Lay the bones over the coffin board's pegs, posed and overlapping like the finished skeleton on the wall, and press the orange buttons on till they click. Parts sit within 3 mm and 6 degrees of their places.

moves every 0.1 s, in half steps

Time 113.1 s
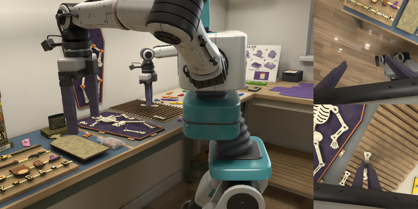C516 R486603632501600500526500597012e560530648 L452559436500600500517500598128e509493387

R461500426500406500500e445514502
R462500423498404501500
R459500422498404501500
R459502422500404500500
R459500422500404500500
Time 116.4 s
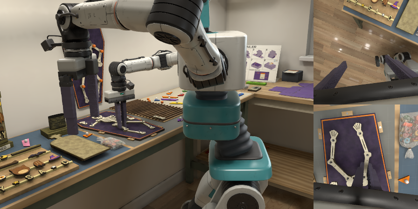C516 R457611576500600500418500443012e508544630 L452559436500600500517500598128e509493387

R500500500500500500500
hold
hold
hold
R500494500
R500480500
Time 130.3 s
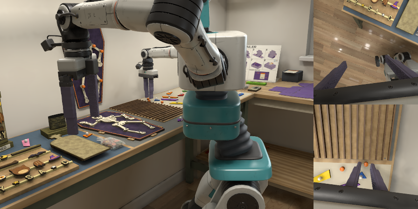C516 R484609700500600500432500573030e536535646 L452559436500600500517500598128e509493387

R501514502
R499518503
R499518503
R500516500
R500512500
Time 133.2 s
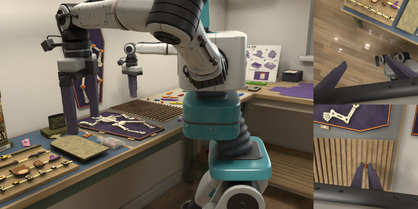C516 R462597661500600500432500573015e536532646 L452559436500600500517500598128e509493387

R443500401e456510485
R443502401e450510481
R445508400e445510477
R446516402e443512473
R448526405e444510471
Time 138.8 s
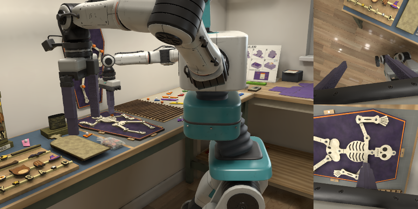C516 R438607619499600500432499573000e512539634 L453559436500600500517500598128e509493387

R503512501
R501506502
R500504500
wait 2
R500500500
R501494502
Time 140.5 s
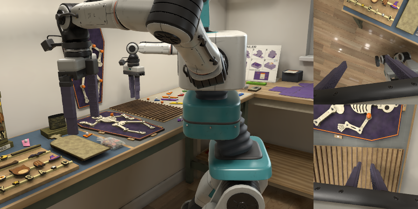C516 R469596652500600500432500573030e542532647 L452559436500600500517500598128e509493387

R577500586
R576502584
R576504584
R578508583
R578522583
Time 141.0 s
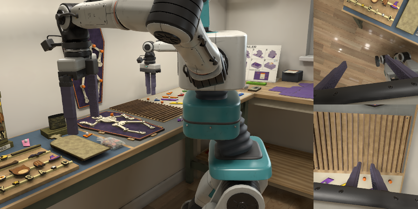C516 R490597675500600500432500573030e559529649 L452559436500600500517500598128e509493387

R572538582
R561546569
R548546554
R529536530
R511522512
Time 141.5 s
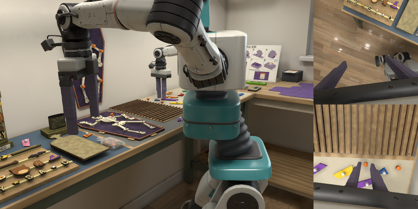C516 R503608690500600499432500573030e565528648 L452558436500600500517500598128e509493387

R502510504
hold
hold
hold
R500506500
R502512499
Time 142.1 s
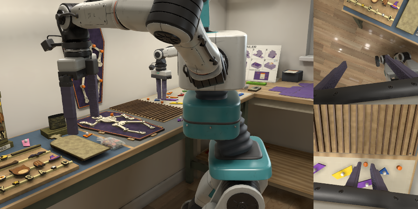C516 R504609690500600500432500573030e565529648 L452559436500600500517500598128e509493387

R502518499
R501518502
R500516500
R500512500
R500508500
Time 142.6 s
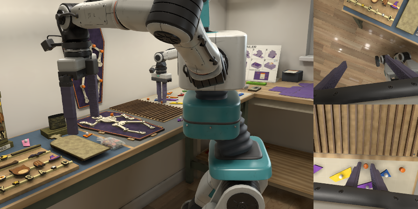C516 R504613690500600500432500573030e564529648 L452559436500600500517500598128e509493387

R500504500
R500502500
R500502500500500500470
hold
R500500500
hold
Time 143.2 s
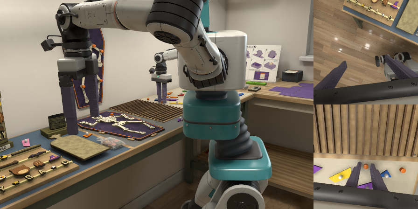C516 R504614690500600500432500573030e564529648 L452559436500600500517500598128e509493387

hold
hold
hold
hold
R500486500
R500468500
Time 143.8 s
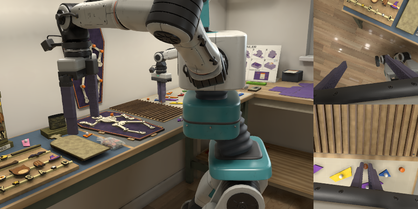C516 R504612690500600500432500573015e564529648 L452559436500600500517500598128e509493387

R498444496
R492428489
R476434467
R458450445
R442474424
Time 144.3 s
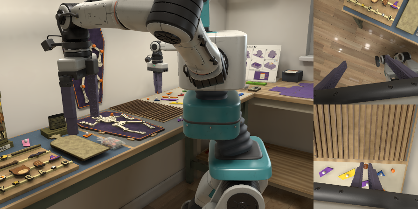C516 R497596681500600500432500573015e565528648 L452559436500600500517500598128e509493387

R433492411
R427500405
R427500405
R427500405e445508502
R427502405e438506499
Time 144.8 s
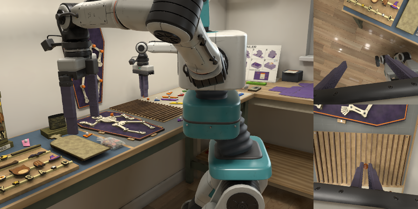C516 R479596658500600500432500573015e554531649 L452558436500600500518500598128e509493387

R427502403e432506495
R429506404e425510490
R428516407e422514485
R429528408e424522479
R439536419e432522477
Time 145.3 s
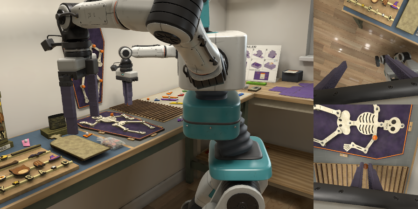C516 R458600629501600500432500573015e533534645 L452558436500600500518500598128e509493387

R453540437
R472530463
R488518486
R496508497
hold
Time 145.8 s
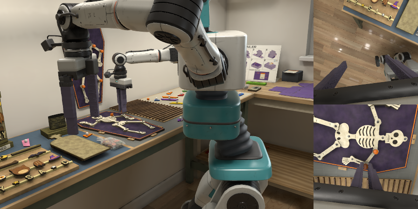C516 R452606623500600500432500573015e525537642 L452559436500600500517500598128e509493387

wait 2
R502500499
R502502499
R500506500
R500510500
R500512500
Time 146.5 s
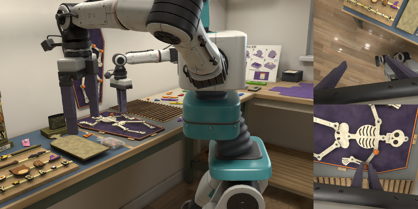C516 R452607622500600500432500573015e525538642 L452559436500600500517500598128e509493387

R500510500
R500506500
R500504500
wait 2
R500502500500500500510
R500502500500500500506
hold
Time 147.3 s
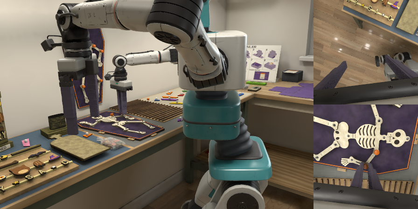C516 R453609622500600500432500573015e525538642 L452559436500600500517500598128e509493387

hold
hold
hold
R500494500
R500484500
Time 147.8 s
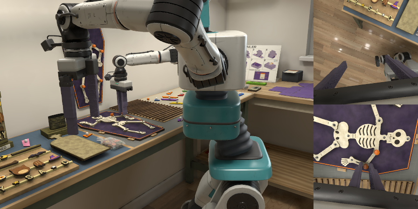C516 R453609622500600500432500573021e525538642 L452559436500600500517500598128e509493387

R500480500
R500486500
hold
hold
R500500500500500500479
hold
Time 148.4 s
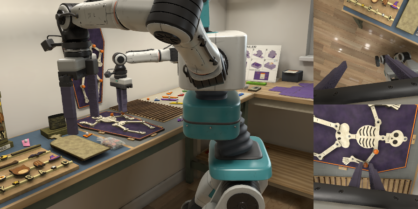C516 R453606622500600500432500573021e525537642 L452559436500600500517500598128e509493387

hold
hold
hold
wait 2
R500506500
R500510500
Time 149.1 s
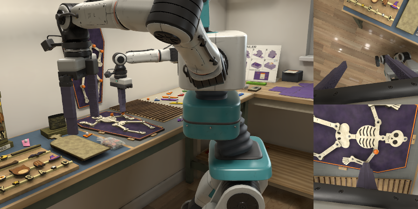C516 R452606622500600500432500573000e525538642 L452559436500600500517500598128e509493387

hold
hold
R500516500
R502524499
R503534501
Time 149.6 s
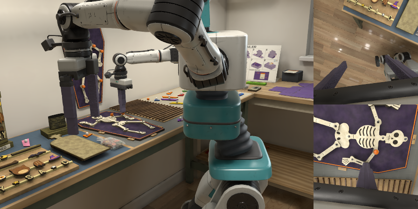C516 R452607622499600500432499573000e525538642 L453558436500600500518500598128e509493387

R503542501
R501542502
R501540502
R501530502
R501520502
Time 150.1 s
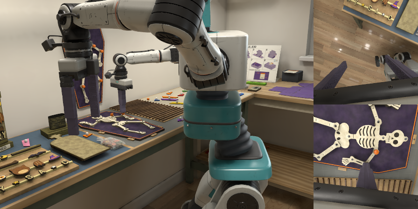C516 R453607622499600500432499573000e525538642 L453559436500600500517500598128e509493387

R500512500
R500504500
hold
R500504500
hold
hold
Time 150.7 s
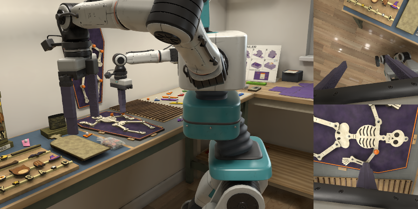C516 R453607622500600500432500573000e525538642 L452558436500600500517500598128e509493387

R500498500
R503492501
R507480501
R520468499498498501500
R547454495496492505500
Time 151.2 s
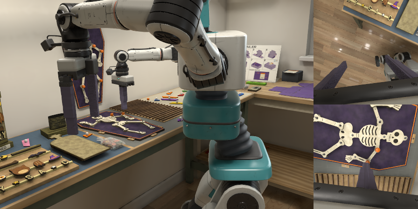C516 R456602622499600499431500572000e527537643 L452559436500600500517500598128e509493387

R579448495494486505530
R605464493490482507500
R617486491489480508500
R623496489489478508500
R623500489488478507500
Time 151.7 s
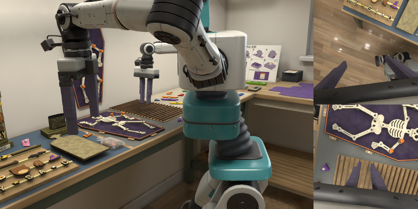C516 R485595620492599490419499559030e559529649 L452558436500600500517500598128e509493387

R623500489487480505500e644460478
R623500489487480505500e640464461
R623500489488478507500e639466443
R625504489487478505500e630472429
R623518489487478505500e622478418
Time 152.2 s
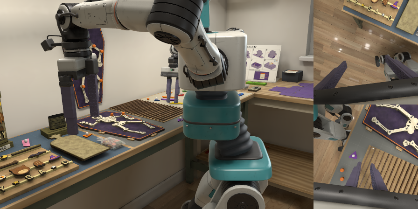C516 R519596617489597477409499542030e598520636 L452558436500600500517500598128e509493387

R620534491487480505500e598480415
R606546492488482502500e573486428
R585550494491486500500e547494448
R553540497496490500500
R522526500
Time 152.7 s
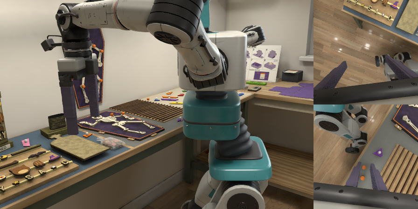C516 R541607615489594468405500530030e616517618 L452558436500600500517500598128e509493387

R507512501
hold
R500500500500500500500
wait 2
R500506500
R501514502
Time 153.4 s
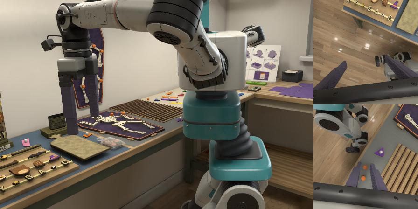C516 R542608615490594468404500530030e616517618 L452559436500600500517500598128e509493387

R501518502
R500520500
R500518500
R500514500
R500508500
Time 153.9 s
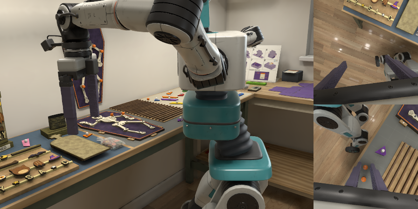C516 R542613615490594467404500530030e614517620 L452559436500600500517500598128e509493387

hold
hold
R500500500500500500470
hold
hold
hold
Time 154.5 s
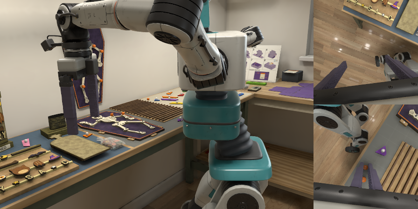C516 R542613615490594468404500530015e614517620 L452559436500600500517500598128e509493387

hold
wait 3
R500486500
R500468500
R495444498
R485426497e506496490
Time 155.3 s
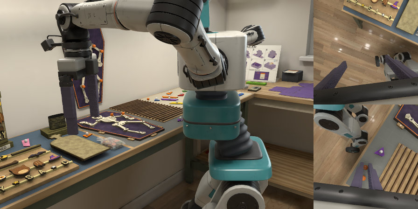C516 R541606615490594468404500530014e616516618 L452559436500600500517500598128e509493387

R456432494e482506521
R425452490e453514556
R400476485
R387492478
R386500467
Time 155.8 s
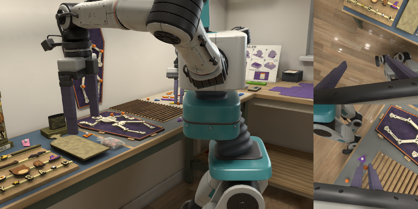C516 R520595612491594468404501529015e601519633 L452558436500600500517500598128e509493387

R387500462
R393500455
R398500447
R402500443
R407500436
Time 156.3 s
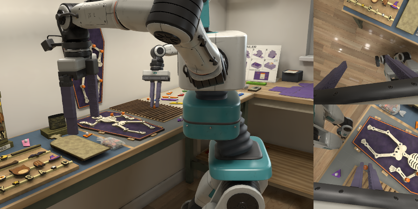C516 R491595599491594468404501529014e568527648 L452559436500600500517500598128e509493387

R412502427
R415504420
R420514416e382524485
R425526413e385520475
R437534418
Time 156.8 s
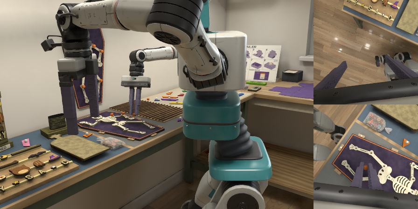C516 R469599577491594468404501529014e534535645 L452559436500600500517500598128e509493387

R451538429
R472532456
R490522481
hold
hold
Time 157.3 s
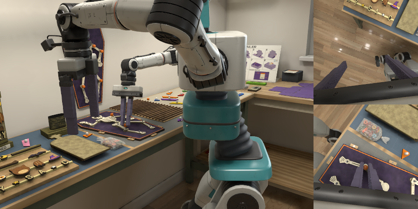C516 R462606566490594468405500530014e523540640 L452558436500600500518500598128e509493387

hold
R500500500
hold
R500502500
R500504500
R500506500
R500508500
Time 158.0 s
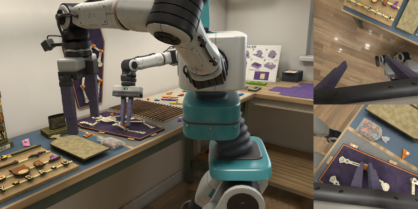C516 R462606567490594468404500530014e523540640 L452559436500600500517500598128e509493387

R502512499
R502512499
R500508500
R500504500
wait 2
R500502500500500500510
R500502500500500500506
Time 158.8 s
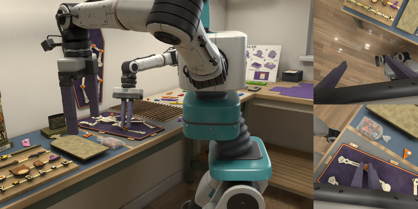C516 R462608566490594468404500530014e523541640 L452559436500600500517500598128e509493387

hold
hold
hold
hold
R500494500
R499484498
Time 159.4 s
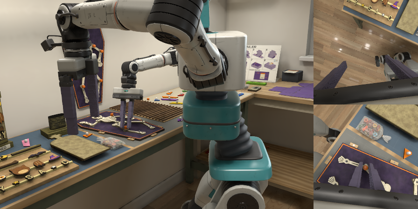C516 R462608566490594467404500530020e523541640 L452559436500600500517500598128e509493387

R500480496
R498486492
R496492493
R498496496
hold
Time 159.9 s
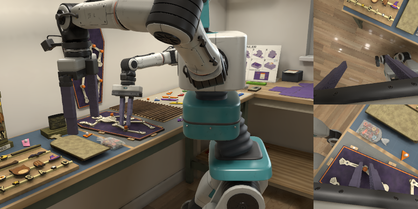C516 R461605565490594468404500530020e522540640 L452559436500600500517500598128e509493387

hold
R500500500500500500479
hold
hold
hold
hold
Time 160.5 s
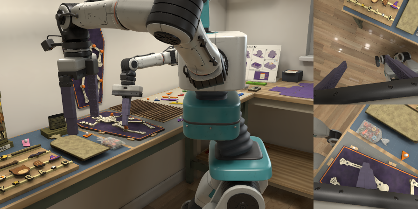C516 R461605565490594467404500530000e522540640 L452559436500600500517500598128e509493387

hold
R500504500
R500508500
R500510500
hold
R500506500
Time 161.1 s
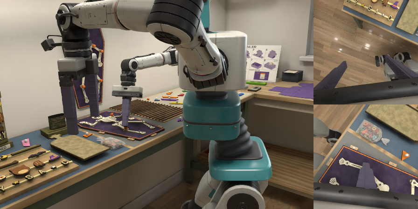C516 R461606565489594467404499529000e522540640 L452558436500600500517500598128e509493387

hold
hold
R499516498
R498526496
R500534496
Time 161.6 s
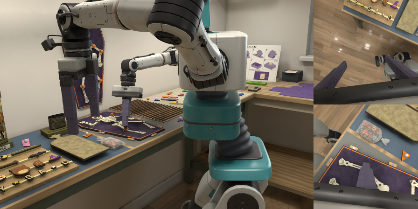C516 R461606565489594467404499529000e521540640 L453558436500600500518500598128e509493387

R498540496
R498542496
R498540496
R499530498
R500520500
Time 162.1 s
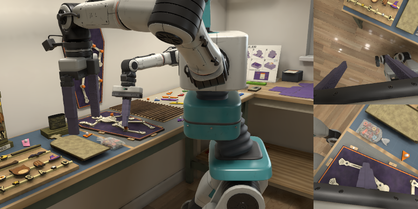C516 R461606565489594468404499529000e521541640 L453559436500600500518500598128e509493387

R500512500499500498500
R501504502
hold
hold
hold
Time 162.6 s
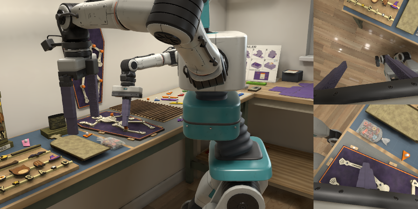C516 R461606565490594467404500529000e521541640 L452558436500600500517500598128e509493387

hold
R500500500
R501494502500500500530
R506482511
R513472525
R528458549502500499500
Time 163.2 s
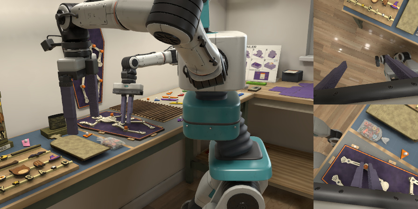C516 R463602568490594467404500530025e524539641 L452558436500600500517500598128e510493387

R544452572504500498500e570466531
R558466585504500498500e588466530
R566484587504500498500
R571496584504500498500
R574500581505500497500
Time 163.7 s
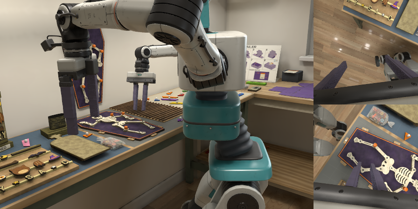C516 R476595587490595470405500530030e549532648 L452559436500600500517500598128e510493387

R577502577505500497500
R581502573505498497500
R585500566505498497500
R587500563505500497500
R591502556505500497500
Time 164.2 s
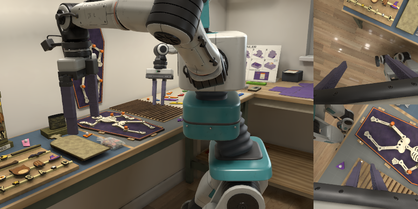C516 R501595609492596475404500530030e579525645 L452558436500600500517500598128e510493387

R595502552
R599504547504500498500e602480444
R604510543505500497500
R604524538505500497500
R603538532505500497500
